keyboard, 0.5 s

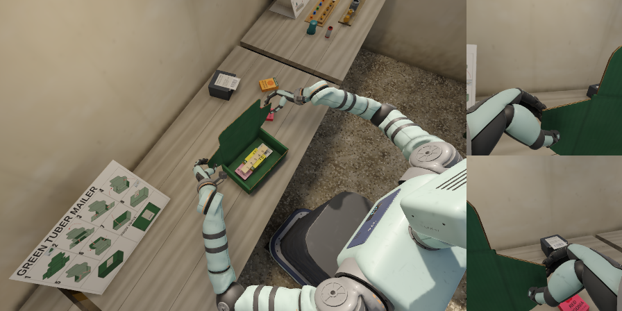R 116 760 546, -67 65 -36, -47 1 88, 27, tips 13 19 104, 17 58 105, 3 59 105. L -120 759 300, 34 65 68, 90 -2 -44, 25, tips 13 -21 105, 18 -57 105, 4 -59 105. Base. Camera 937, -4 92 40, 100 4 0

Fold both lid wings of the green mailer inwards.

R> a1 r1 s2 x1 thumb 0 -1 0 index 0 1 0 middle 0 1 0 L> d2 w1
